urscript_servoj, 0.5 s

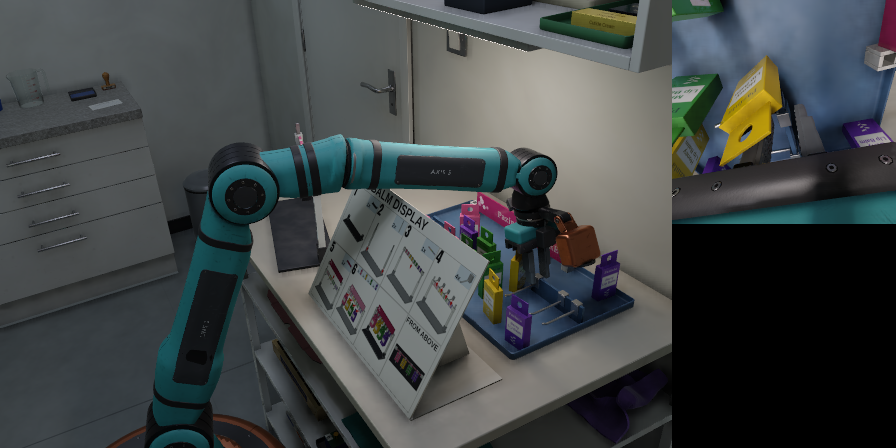R joints 23 17 85 -9 73 78, 770 -340 50, 1 -18 -98, 99 -14 4, 25. Base. Camera -135 -1032 809, 46 74 -49, 82 -56 -8
servoj([0.4025, 0.2983, 1.4828, -0.1652, 1.2765, 1.3574])
rq_move(197)
set_base([0.000, 0.000, 0.0000])

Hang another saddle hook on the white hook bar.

servoj([0.4023, 0.2988, 1.4814, -0.1646, 1.2787, 1.3571])
rq_move(255)
set_base([0.000, 0.000, -0.0001])
